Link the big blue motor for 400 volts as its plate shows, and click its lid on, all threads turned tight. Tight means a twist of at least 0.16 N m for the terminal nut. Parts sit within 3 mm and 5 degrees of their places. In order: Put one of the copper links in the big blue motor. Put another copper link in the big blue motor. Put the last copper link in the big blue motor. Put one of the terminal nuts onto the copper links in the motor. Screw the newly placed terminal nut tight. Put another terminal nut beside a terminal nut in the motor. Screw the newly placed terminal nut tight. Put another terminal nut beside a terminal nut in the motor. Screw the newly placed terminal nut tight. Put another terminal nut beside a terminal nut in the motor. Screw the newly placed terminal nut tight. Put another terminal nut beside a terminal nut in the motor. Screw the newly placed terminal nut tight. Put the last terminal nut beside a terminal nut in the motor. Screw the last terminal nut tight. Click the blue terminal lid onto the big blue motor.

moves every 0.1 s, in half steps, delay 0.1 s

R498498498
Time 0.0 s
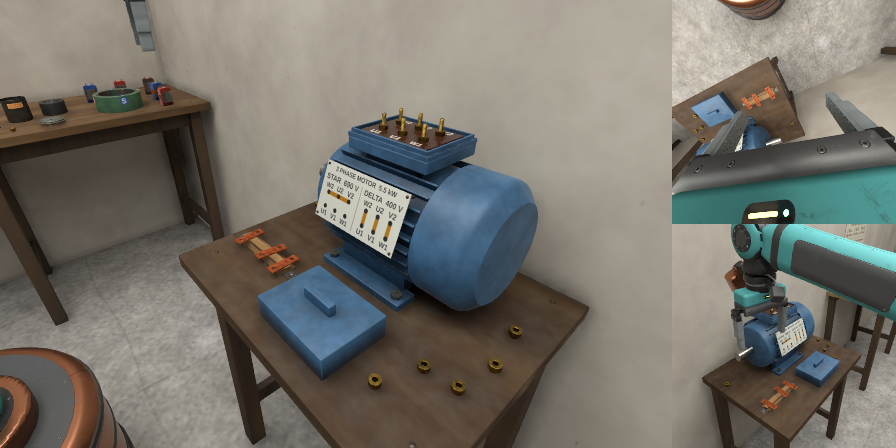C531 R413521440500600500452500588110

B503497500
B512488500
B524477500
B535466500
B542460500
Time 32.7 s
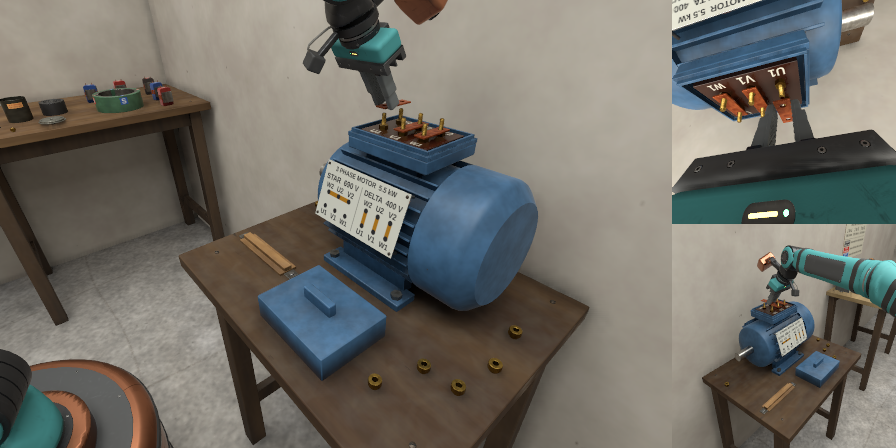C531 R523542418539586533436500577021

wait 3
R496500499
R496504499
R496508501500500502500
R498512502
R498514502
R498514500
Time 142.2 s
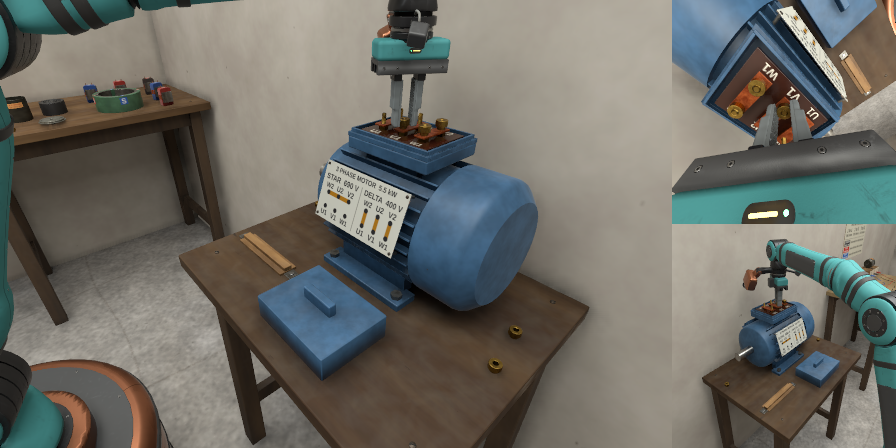C531 R529549408499600500400499495018

R499498504500648498500
R499498504500648498500
R501498504500648498500
R501498504500648498500
R502498502500648498500
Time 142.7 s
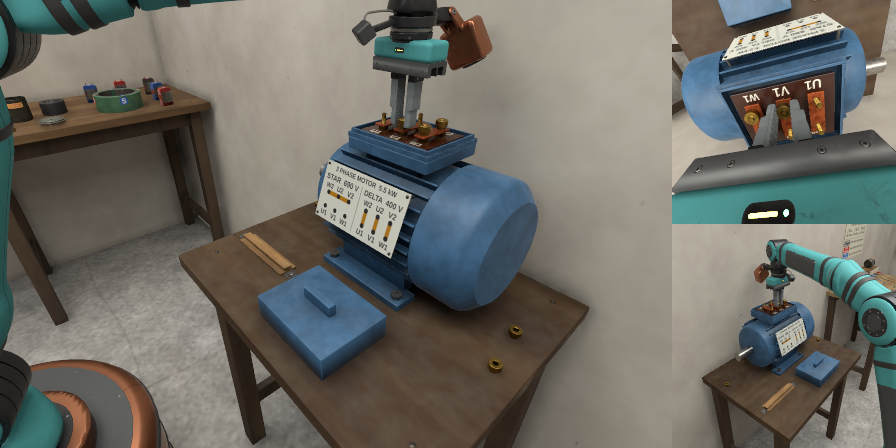C531 R528549409499600500443499582018

R502498502500648498500
R502498502498648498500
R502498502498646500500
R502498502498646500500
R502498502500648500500
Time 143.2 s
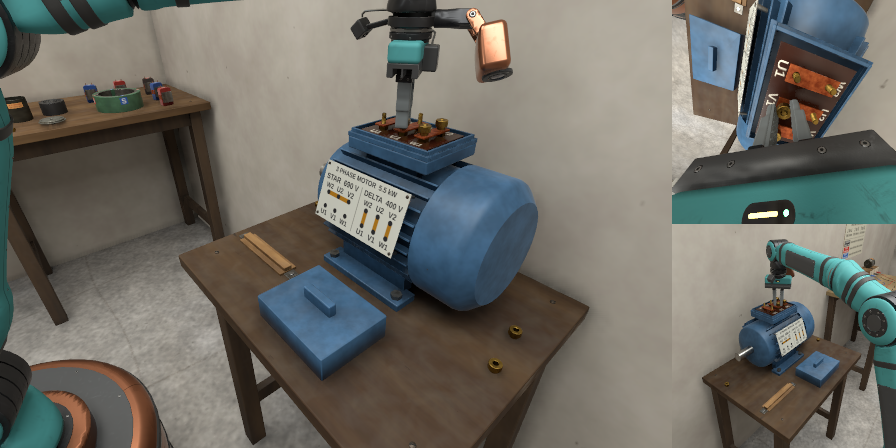C531 R528549409499600500540500592018

R502498500500648500500
R502498500500648500500
R500498500500648500500
R500498500498648500500
R500498500498648500500
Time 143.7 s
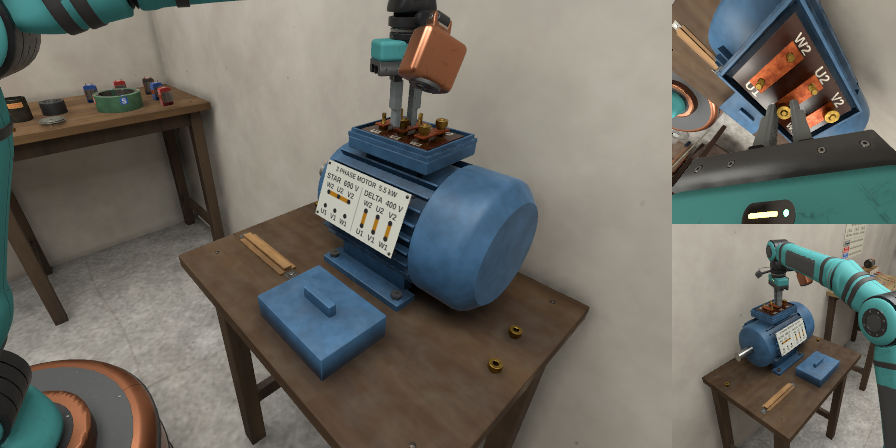C531 R529549409500600501599500515018

R500498500500648500500
R500498500500634500500
R498498500500594500500
hold
R498498500500518500500
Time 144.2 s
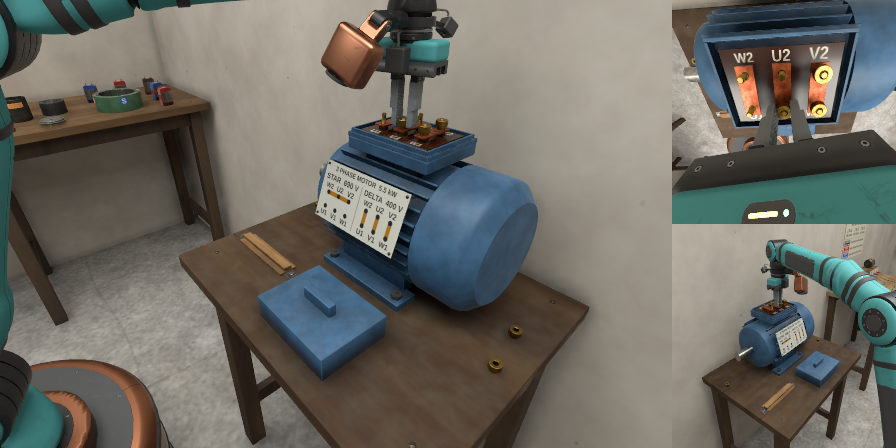C531 R529549409500600500574500433018

hold
hold
R498498500500456500510
R498498500500410500500
R498498500500372500500
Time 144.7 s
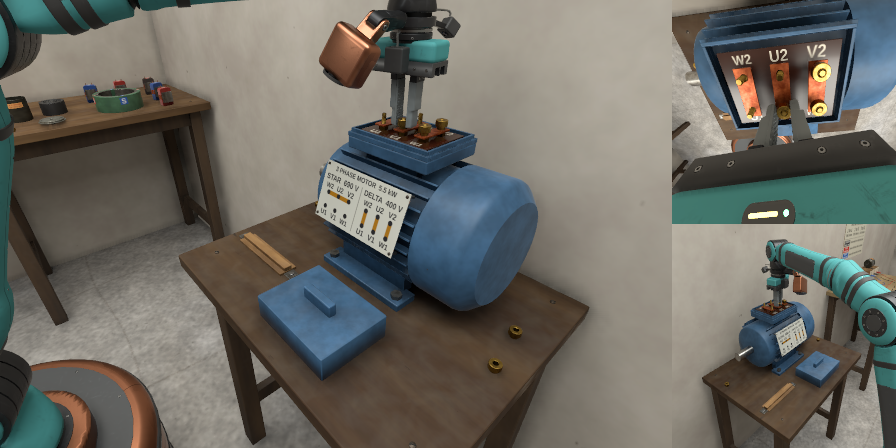C531 R529549409500600500574500432018

R498496500500358500500
R498496502500356500500
R498496502500354498500
R498498502500354498500
R496496499500354498500
